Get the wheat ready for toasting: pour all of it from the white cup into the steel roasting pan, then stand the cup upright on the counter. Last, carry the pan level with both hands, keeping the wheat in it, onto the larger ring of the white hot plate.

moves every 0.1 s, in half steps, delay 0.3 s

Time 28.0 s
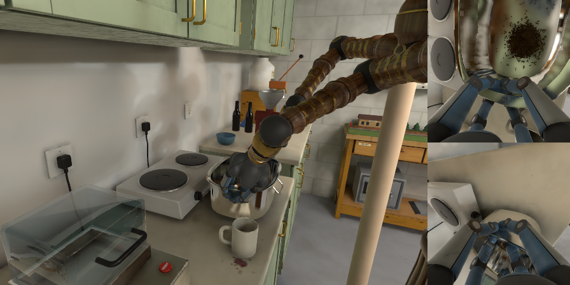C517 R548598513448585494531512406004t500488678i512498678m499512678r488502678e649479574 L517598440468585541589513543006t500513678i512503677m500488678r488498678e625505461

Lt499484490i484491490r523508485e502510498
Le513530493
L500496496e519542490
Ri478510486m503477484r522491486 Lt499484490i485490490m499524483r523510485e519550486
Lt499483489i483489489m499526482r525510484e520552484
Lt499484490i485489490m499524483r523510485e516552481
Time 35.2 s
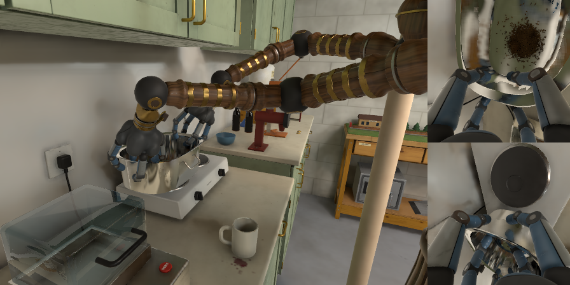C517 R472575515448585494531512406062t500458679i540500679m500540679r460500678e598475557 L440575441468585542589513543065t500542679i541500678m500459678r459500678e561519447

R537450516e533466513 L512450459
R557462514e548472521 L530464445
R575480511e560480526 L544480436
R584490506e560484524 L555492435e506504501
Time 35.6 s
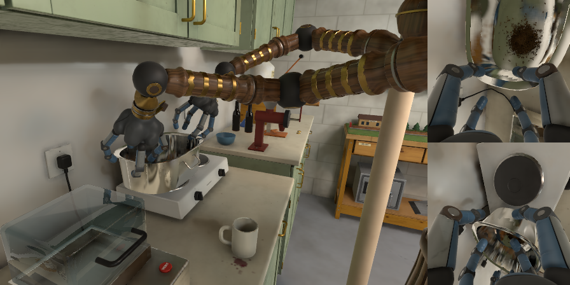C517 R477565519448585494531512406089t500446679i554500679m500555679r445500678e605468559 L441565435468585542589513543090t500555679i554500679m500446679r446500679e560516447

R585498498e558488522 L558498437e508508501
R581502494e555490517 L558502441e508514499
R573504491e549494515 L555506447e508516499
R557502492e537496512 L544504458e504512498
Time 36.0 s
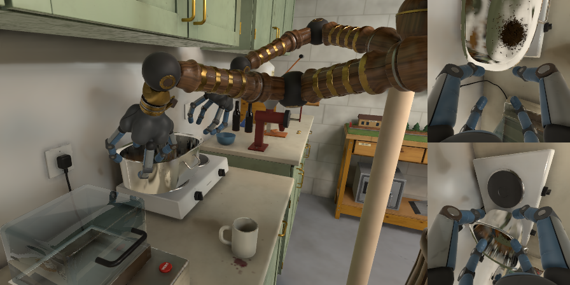C517 R495563521448585494531513406090t500446679i554500679m500555679r445500678e620462565 L452563421467585542589513543090t500555679i555500679m500446679r445500679e562516448

R541500494e523498506 L531502473e504508498
R521500494e510500503 L515502485e500504498
R506500497e498502500
Re496502500
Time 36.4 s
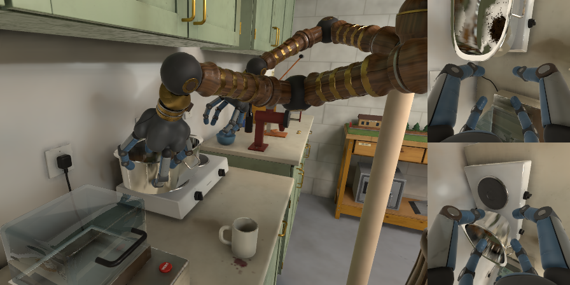C517 R508563519448585494531512406090t500446679i554500679m500555679r445500678e629461568 L462563412467585542589513543090t500555679i555500679m500446679r445500679e564519448

hold
hold
L504498496
hold
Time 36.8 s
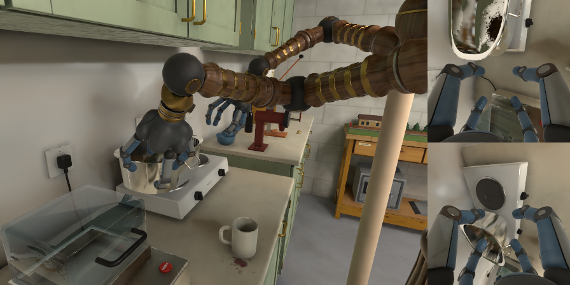C517 R508564519448585494531512406090t500446679i554500679m500555679r445500678e630461568 L462564412468585542589513543090t500555679i555500679m500446679r445500679e564519448

L502500496
hold
hold
hold
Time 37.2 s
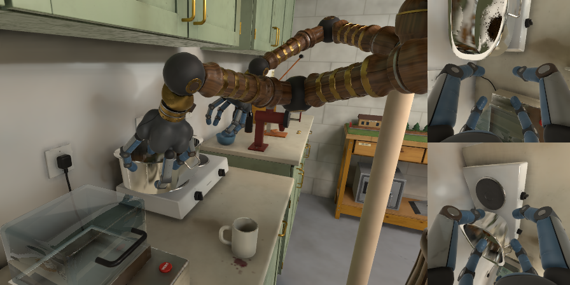C517 R509563519448585494531512406090t500446679i554500679m500555679r445500678e630461568 L463563412468585542589513543090t500555679i555500679m500446679r445500679e564519448

hold
hold
hold
hold
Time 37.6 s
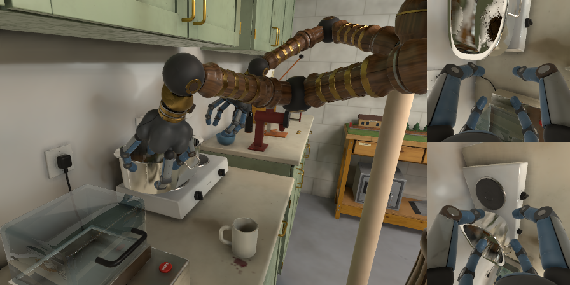C517 R508564519448585494531512406090t500446679i554500679m500555679r445500678e630461568 L463564412468585542589513543090t500555679i555500679m500446679r445500679e564519448

hold
hold
hold
hold
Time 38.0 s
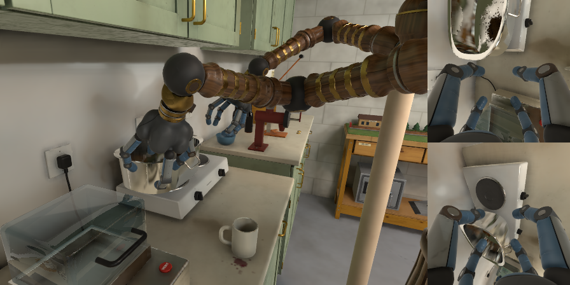C517 R508563519448585494531512406090t500446679i554500679m500555679r445500678e630461568 L463564412468585542589513543090t500555679i555500679m500446679r445500679e564519448

done
